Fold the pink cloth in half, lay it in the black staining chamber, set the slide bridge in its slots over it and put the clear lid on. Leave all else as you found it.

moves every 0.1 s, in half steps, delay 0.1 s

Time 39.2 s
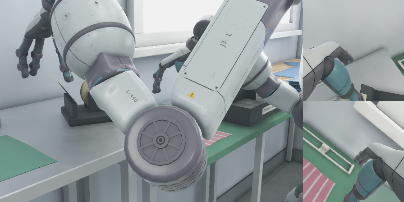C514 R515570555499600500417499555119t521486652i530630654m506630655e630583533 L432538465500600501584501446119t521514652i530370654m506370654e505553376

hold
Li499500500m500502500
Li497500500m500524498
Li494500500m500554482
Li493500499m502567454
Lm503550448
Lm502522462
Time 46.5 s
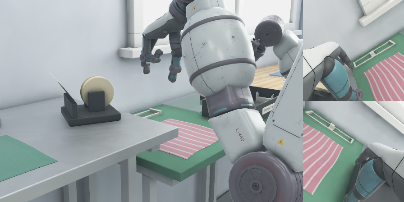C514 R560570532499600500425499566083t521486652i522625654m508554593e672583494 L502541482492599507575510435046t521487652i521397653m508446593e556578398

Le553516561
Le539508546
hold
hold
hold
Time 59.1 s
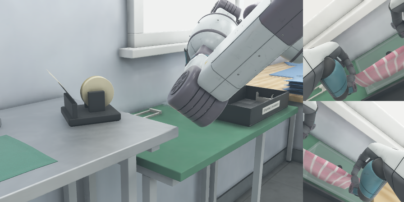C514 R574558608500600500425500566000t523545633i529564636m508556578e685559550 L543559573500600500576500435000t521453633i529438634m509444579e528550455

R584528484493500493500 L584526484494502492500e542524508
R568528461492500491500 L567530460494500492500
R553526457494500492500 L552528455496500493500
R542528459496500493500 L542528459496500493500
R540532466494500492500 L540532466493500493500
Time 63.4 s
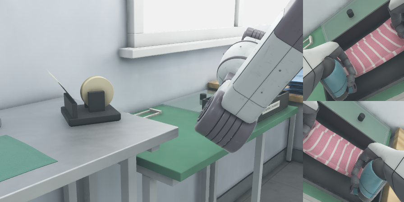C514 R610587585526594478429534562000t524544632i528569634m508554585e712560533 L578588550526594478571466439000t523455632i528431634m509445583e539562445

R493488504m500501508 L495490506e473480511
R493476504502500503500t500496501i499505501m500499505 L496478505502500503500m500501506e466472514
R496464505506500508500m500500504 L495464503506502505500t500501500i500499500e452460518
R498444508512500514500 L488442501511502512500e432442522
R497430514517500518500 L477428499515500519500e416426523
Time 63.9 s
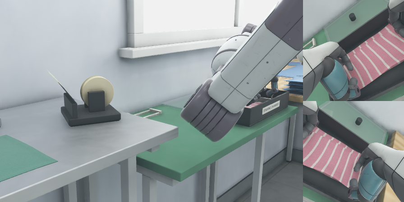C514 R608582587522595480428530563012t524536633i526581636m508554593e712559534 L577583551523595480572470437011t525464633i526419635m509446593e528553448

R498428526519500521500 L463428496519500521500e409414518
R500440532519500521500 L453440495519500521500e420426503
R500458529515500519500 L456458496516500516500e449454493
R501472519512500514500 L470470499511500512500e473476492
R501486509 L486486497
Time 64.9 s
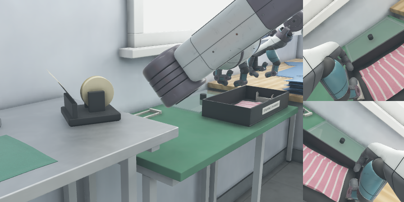C514 R607565594504600496425505565012t524536633i526581636m508554593e716559531 L565566551504600496575495434011t524464633i526419635m509446593e511538449

Lt500501502i499499503
Lt500509510i497489512
Lt500525519i495471519
Lt500536518i497459514
Lt499537509i499466505
Lt498525501i500483500
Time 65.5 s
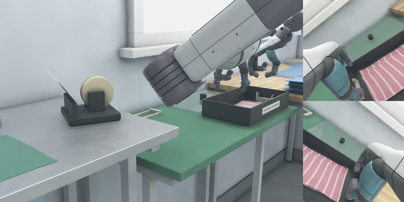C514 R607565594504600496425505565012t524536633i526581636m508554593e716559531 L565566551504600496575495434074t524504654i522374654m509446593e511538449

Lt497512498i500493498
Lt498506498i500498499
Lt499503499
hold
hold
hold
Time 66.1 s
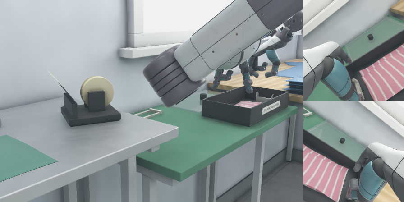C514 R607565594504600496425505565012t524536633i526581636m508554593e716559531 L565566551504600496575495434082t521514652i522376654m509446593e511538449

hold
Rt500499501i500501502
Rt500492510i499511512m499501514
Rt501475519i500529519m498513538
Rt498459518i503541515m497548556
Rt499463510i505534506m498571546
Rt498475501i505516500m499562523
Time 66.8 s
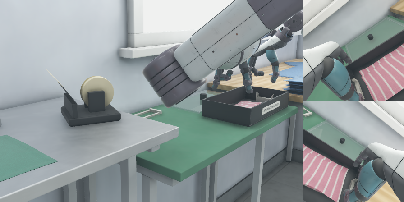C514 R607565594504600496425505565103t523494654i528626655m505609654e716559531 L565566551504600496575495434082t521514652i522376654m509446593e511538449

Rt498488497i502506498m501529503
Rt499495498i501503499m500512499
Rt499498499i500503499
hold
hold
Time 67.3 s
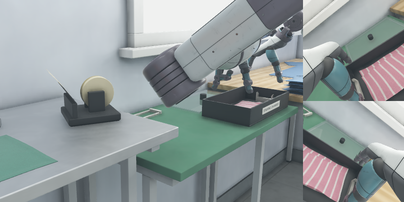C514 R607565594504600496425505565119t521486652i530630653m505630654e716559531 L565566551504600496575495434082t521514652i522376654m509446593e511538449

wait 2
R501498504501500502500t500509502i500494501m500497500 L485500496501500502500t500492501i500503500
R502496511501498502500t500512502i500491501m500493500 L467500491502498503500t500489501i500507500
R505494521502498503500t500515501i500489501m500490500 L441500484505498504500t500487501i500509500
R505492528502498503500t500512500i500490500m500489500 L423500480506498505500t500488500i500507499e456484443
R505490533503496505500t500510500i500489500m500489500 L408502475506498505500t500489500i500507499e450478433
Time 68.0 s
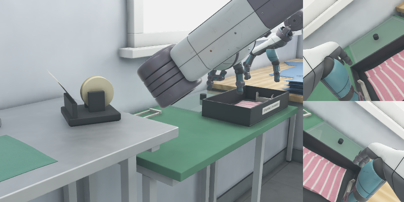C514 R608564598502600498424503565097t522502653i530617655m506620654e716558532 L555566548501600499576499435063t522500653i522386655m509446593e506536441

R506488534505496504500t500510500i500489500m500489500 L403500474506498508500t500489500i500508500e452476429
R507488536505496504500t500511500i500489500m500489500 L402502472506498508500t500489500i500510500e457478425
R509486535503498505500t500511500i500489500m500489500 L403500474507498507500t500488500i500511500e461478425
R509488535503496505500t500510500i500489500m500489500 L402502472506498505500t500489500i500511500e464478423
R506488534505496504500t500509500i500489500m500489500 L402500472506498508500t500490500i500511500e468476425
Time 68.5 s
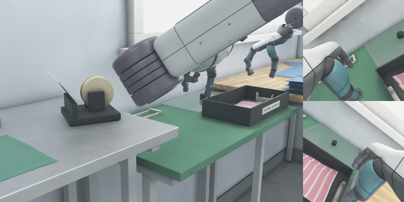C514 R609561607498600501421498562064t522517653i530600655m506603654e717556534 L529566541495600504577507436039t522483653i522401655m509446593e495530422

R506488534505496504500t500508500i500489500m500489500 L402500472506498508500t500491500i501511500e471474428
R506488534504498507500t500507500i500495500m500490500 L403502474507498507500t500491500i501511500e473476429
R508490533503498505500t500502500i500496500m500495500 L403502474507498507500t500491500i501511500e478476428
R506490530503496505500t500502500m500496500 L403500474507498507500t499491500i500505500e480474431
R506490527505496504500i500496500m500499500 L401502475507498507500t500492500i500505500e485476435
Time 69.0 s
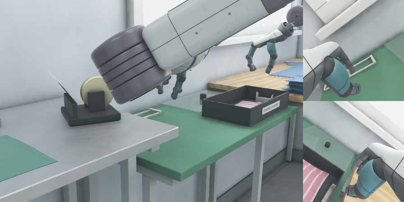C514 R611558617493600505420492559044t522525653i530589655m506590654e717554537 L501566533487599510577516438016t521468653i523417655m509446593e489523404

R507494524503496505500t500508499i500494499m500497500 L402510480506498508500t500494499i501510498m500500499e490480442
R505490528503498505500t500501500i500499500m500499500 L405522495506498508500t500501500i500502500m500499500e495488460
R506490530502498503500i500502500 L413536511t500499500i500500501e498496482
R505496521 L427554528t501493499i501506499m500500499e503510505
R502496511 L444556538503500501500t500500501i500499500m500500501e507516522
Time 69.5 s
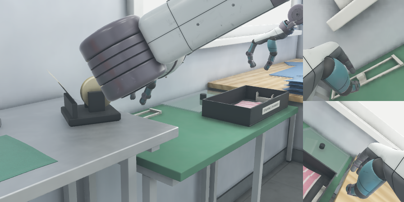C514 R612556623490599506419488557041t521527653i530589655m506589654e717553539 L479575535483598513577521440007t522462653i524424654m509446592e487521397

L465552534t500500501e508516523
R500500500 L479542519t499503501
L491534511
R500500500 L498534504
L499532503
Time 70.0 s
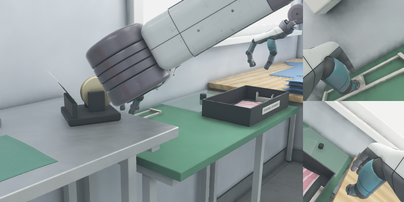C514 R612556623490599506419488557042t521527653i530589655m506589654e717553539 L474584539483598513577521440011t521464654i523420655m509445593e489525401

L498526501
L500516500
hold
hold
hold
L500502500t500497500i500501500
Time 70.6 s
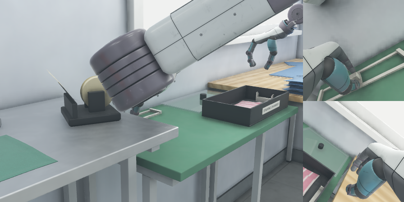C514 R612556623490599506419488557042t521527653i530589655m506589654e717553539 L474587539483598514577522440010t521463653i523420655m509445593e490526401

L499502498t500494500i500505500
hold
Lt500495500i500502500
L500500500500498500500t500495500i500499500
Lt501497499i501505499m500500499
Lt501494497i502510497m500501496
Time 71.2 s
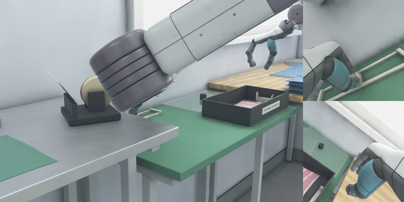C514 R612556623490599506419488557042t521527653i530589655m506589654e717553539 L474588538483598513577522440002t521456654i523422655m509445593e490527401

Lt501491496i502514496
Lt501490497m500501496
Lt501489497i501510497m500500496
L502498499m500500496
L509488496m500500496
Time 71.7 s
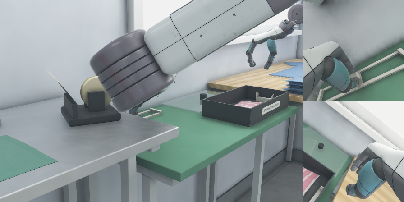C514 R612556623490599506419488557042t521527653i530589655m506589654e717553539 L474587538483598513577522440001t521457653i524425654m509446587e490526401

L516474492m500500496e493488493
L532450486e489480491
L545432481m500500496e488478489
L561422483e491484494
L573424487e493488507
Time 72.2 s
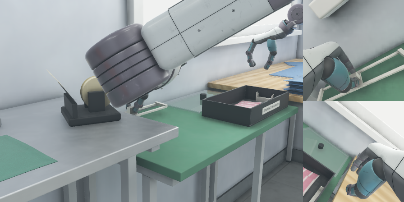C514 R612556623490599506419488557042t521527653i530589655m506589654e717553539 L483575535483598514577522441001t521457653i524426654m509446581e488523398

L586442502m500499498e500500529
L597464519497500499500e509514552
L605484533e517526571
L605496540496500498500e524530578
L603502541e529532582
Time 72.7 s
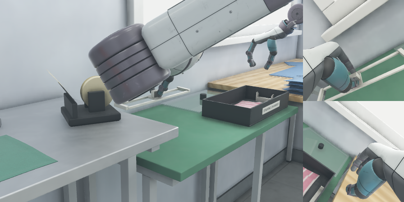C514 R612556623490599506419488557042t521527653i530589655m506589654e717553539 L508566540484598513577521440001t521457653i524426654m509445579e491527411

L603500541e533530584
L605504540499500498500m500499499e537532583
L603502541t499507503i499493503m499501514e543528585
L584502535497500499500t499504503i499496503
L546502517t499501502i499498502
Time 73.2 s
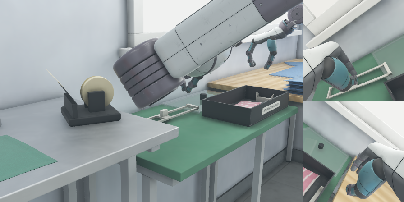C514 R612556623490599506419488557042t521527653i530589655m506589654e717553539 L533566551484598512578520440000t521454653i524428655m508447589e500534432

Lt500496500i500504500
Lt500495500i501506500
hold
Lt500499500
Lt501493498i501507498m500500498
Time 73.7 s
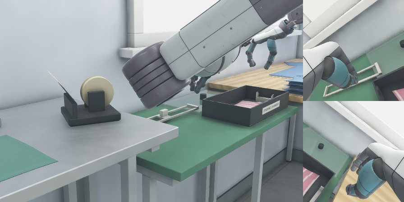C514 R612556623490599506419488557042t521527653i530589655m506589654e717553539 L534567551484598511578519440000t521450654i525432656m508446593e501534433

Lt501489497i501510497m501500496
Lt501493498i501507498
L494502499t500496499i500503499
L483504497500502500500t500503499i500498499m500501500
L468510495502504499500t500512500i499489500m500500502
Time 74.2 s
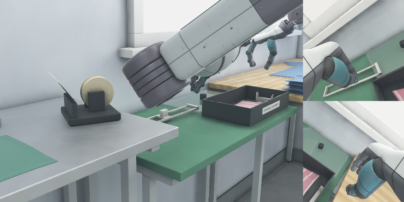C514 R612556623490599506419488557042t521527653i530589655m506589654e717553539 L533567551484598511577519440000t521449653i525433655m509446589e501534432

L446516491504506499500t500516500i498486500m499499504
L428524486504506499500t500514500e472484437
L419524485504508499500i499493500e468480432
L421526486506508498500e474480433
L427534489506508498500
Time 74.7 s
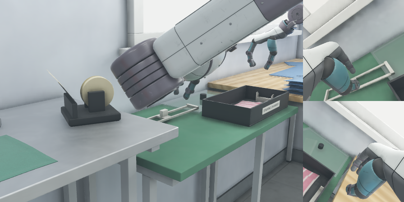C514 R612556623490599506419488557042t521527653i530589655m506589654e717553539 L516573548486598515574521436013t521465653i523418655m508445593e494530417

L440538490504506499500
L465540495502504499500
L484536498502502499500
L498532501
L500528500e503508498
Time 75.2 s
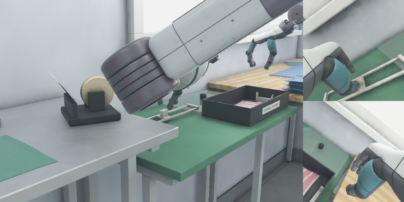C514 R612556623490599506419488557042t521527653i530589655m506589654e717553539 L507581546487598517572521434014t521466653i523418655m508445593e494531410

L501524502e503506501
L501520502e503506501
L503512501
hold
hold
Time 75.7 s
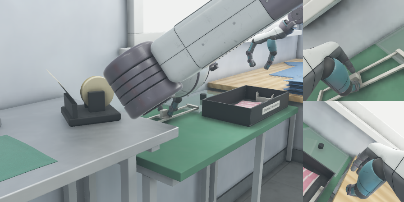C514 R612556623490599506419488557042t521527653i530589655m506589654e717553539 L508586547487598518572521434013t521465653i523418655m508445593e495533410

L499502498i500501500
L498502497t500496500i500505500
hold
Li501506500
Lt500497500i501506500
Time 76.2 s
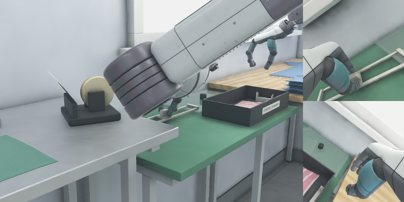C514 R612556623490599506419488557042t521527653i530589655m506589654e717553539 L507586546487598518572521434008t521462653i523422655m508445593e495533410

Lt500497501i500501500
Lt500497500
Lt500501500i500501499
Lt500496498i501509498m500501498
L500500500t501490497i502515496m501501496
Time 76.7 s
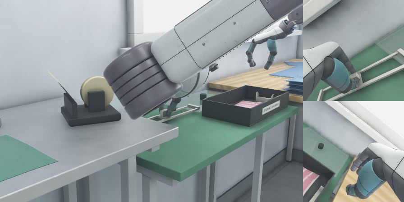C514 R612556623490599506419488557042t521527653i530589655m506589654e717553539 L507586546487598518572521434004t521460653i524426655m508445593e495533410

L500498500t502485496i503517495
L500488500m500500496
L499474498m500500496
L499450498m500500496
L503430501t502485495m500500496e484472508
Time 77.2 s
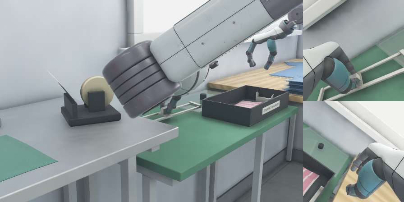C514 R612556623490599506419488557042t521527653i530589655m506589654e717553539 L507579546487598518572522434002t521460653i525429655m509446586e494531409

L518416505e484470523
L537418511m500500496e490478538
L567446520497498499500e509500559
L588476530496496501500m500500496e526516577
L601496535496496501500e537526586
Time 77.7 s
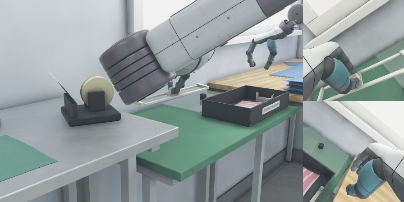C514 R612556623490599507419488557042t521527653i530589655m506589654e717553539 L522565551487598516573521435002t521459653i525429655m509446581e494528420

L603504534497496499500m500499498e542530587
L603504534497496499500e547530584
L602504533497496499500e553526585
L602502533497496499500e557524584
L602504533496496498500e559522583
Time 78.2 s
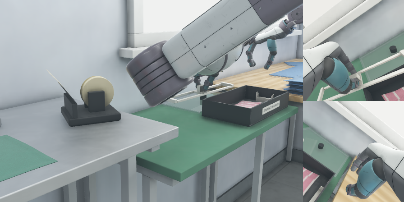C514 R612556623490599506419488557042t521527653i530589655m506589654e717553539 L546566559487598514575519437002t521459653i525429655m509445579e506536442

L603504534496496498500e563520583
L601504535497496499500e568518579
L602504533496496501500e572516577
L601504531e574512573
L596502531497498499500e573510569
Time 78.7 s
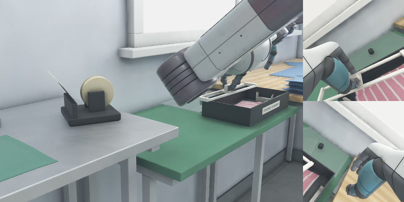C514 R612556623490599506419488557042t521527653i530589655m506589654e717553539 L572567568487599510577516439002t521459653i525429655m509445579e523540462

L591504530497496499500e569506562
L572504524e546490553
L549500515e519474543
L522500507e502478525
Le498492508
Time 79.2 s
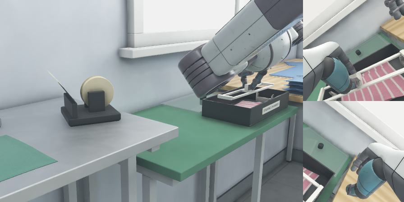C514 R612556623490599506419488557042t521527653i530589655m506589654e717553539 L588568573487599509579516440002t521459653i525429655m509445579e533537475

hold
L500498500
L500500500500498500500
L500512500500494500500t503485496m500499499
L497526499501490502500
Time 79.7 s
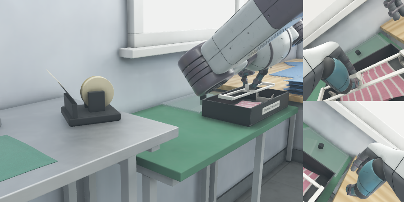C514 R612556623490599506419488557042t521527653i530589655m506589654e717553539 L588570573487599509580516442003t522460653i525429655m509444579e534538475

L499536498501492502500
L500538500501496502500
L500538500e503508493
L500536500
L498530501
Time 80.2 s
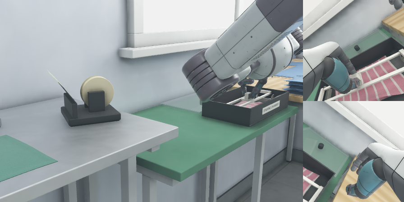C514 R612556623490599506419488557042t521527653i530589655m506589654e717553539 L587579573486599509582517445003t522460653i525429655m509444578e536541473

L500524500
L500512500
hold
hold
L500498500t502492498i501507498
L500496500t500501500i500501500
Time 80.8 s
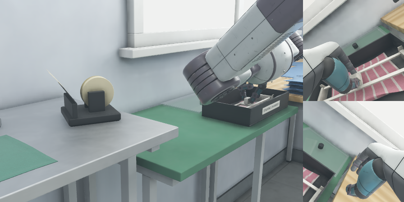C514 R612556623490599506419488557042t521527653i530589655m506589654e717553539 L587581573486599509582517445003t522460653i525428655m509444578e536542472

L500494500i500499500
L500494500
L500492500t501500500i500499500
L500490500t500501500i500499500
L500480500t500505500i499495500m500500501
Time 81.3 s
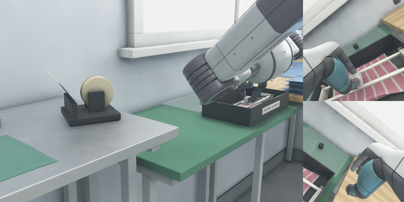C514 R612556623490599506419488557042t521527653i530589655m506589654e717553539 L587579573486599509582517445007t522462653i525426655m509444578e536542472

R497500499 L500466500t500508499i498489499m500500502e495484511
R484502494 L496442498t500506500i498491500m500502509e488476515
R466504489500502500500 L486428493t500502500m500504508e476468514
R439508481500504500500 L460438476499502498500m500501508e440450500
R415510475500506500500 L432456464499506498500m500499505e414450473
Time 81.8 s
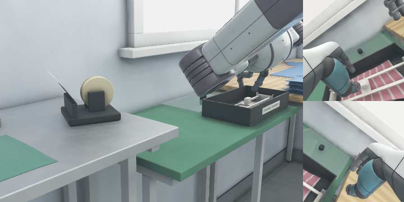C514 R606557621490599506420488558042t521527653i530589655m506589654e713554540 L584566571486599509581517444016t521468653i523416655m509447587e530535474

R398512470500506500500 L413480453498508497500m500498505e411470444
R394512468500506500500 L408496449496508498500m500500503e418488425
R394510468500506500500 L409502451498508497500m500500502e423490419
R397512469500506500500 L411504451498508497500m500500501e427486414
R397516469500506500500 L410506450498506497500e431484412
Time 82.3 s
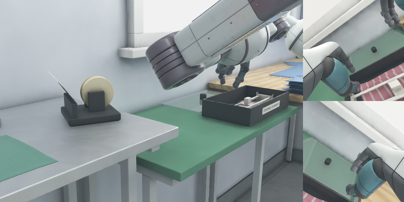C514 R579560613491599506423489563042t521527653i530589655m506589654e694561544 L562564558489599509577514438016t521468653i523416655m509446592e509530456

R396520471503506501500 L409502451498506497500e434480410
R402536477503506501500 L410504450498508497500e439480406
R412552485 L411504451498508497500e445478404
R431564494 L415504453498506497500e452476407
R448566502 L423502458499506498500e465490410
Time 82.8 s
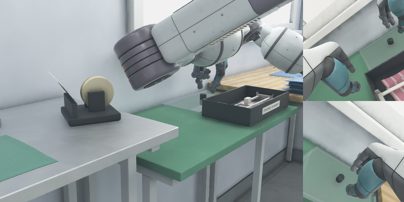C514 R554572608491599508425489566042t521527653i530589655m506589654e674566542 L537565544492599507574511433016t521468653i523416655m509446592e494524432

R465556505 L440502466499506498500e479498427
R478540503 L460502476m500500501
R489518502 L479498490
hold
hold
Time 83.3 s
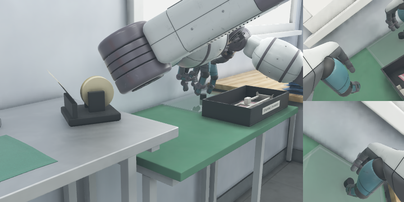C514 R550579608491599508425488565042t521527653i530589655m506589654e671568540 L530565540493599507572510431016t521468653i523416655m509446593e490523421

L500500500
R500502500t500502500i500498500m500498500
R502514499t500505500i500495500m500495500
R502526496t500505500
R501532497t500505500i500495500m500495500
